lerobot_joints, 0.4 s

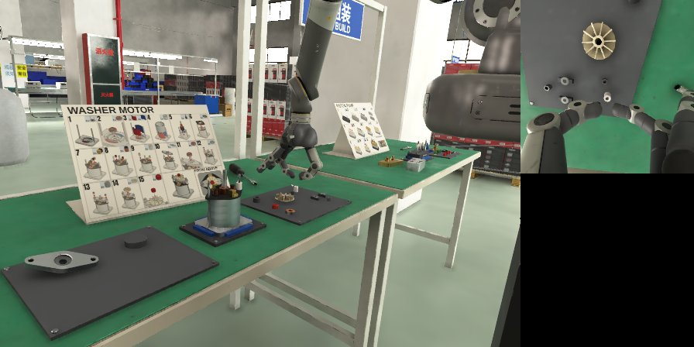R joints 30 56 -13 95 12 36 -52, 494 -367 47, 0 0 -100, 98 -22 0, 15, tips 0 -20 158, 30 123 158, 0 18 160, -30 124 157. Torso joints 879. Base. Camera 184 688 328, 37 -90 -24, -92 -39 5
{"j1.pos": 30.4, "j2.pos": 56.3, "j3.pos": -12.8, "j4.pos": 95.1, "j5.pos": 11.5, "j6.pos": 36.3, "j7.pos": -52.5, "grip.pos": 10, "thumb_x.pos": 0.0, "thumb_y.pos": -20.1, "thumb_z.pos": 157.7, "index_x.pos": 30.3, "index_y.pos": 123.3, "index_z.pos": 158.3, "middle_x.pos": 0.0, "middle_y.pos": 17.8, "middle_z.pos": 160.5, "ring_x.pos": -30.3, "ring_y.pos": 124.5, "ring_z.pos": 157.2, "t1.pos": 879.4, "forward.pos": 0.0, "left.pos": 0.0, "turn_left.pos": 0.0}

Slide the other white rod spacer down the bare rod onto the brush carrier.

{"j1.pos": 30.8, "j2.pos": 57.3, "j3.pos": -12.3, "j4.pos": 94.9, "j5.pos": 12.3, "j6.pos": 34.8, "j7.pos": -52.2, "grip.pos": 10, "thumb_x.pos": 0.0, "thumb_y.pos": -19.9, "thumb_z.pos": 157.6, "index_x.pos": 30.3, "index_y.pos": 125.0, "index_z.pos": 156.7, "middle_x.pos": 0.0, "middle_y.pos": 17.9, "middle_z.pos": 160.4, "ring_x.pos": -30.3, "ring_y.pos": 124.4, "ring_z.pos": 157.3, "t1.pos": 879.4, "forward.pos": 0.0, "left.pos": 0.0, "turn_left.pos": 0.0}
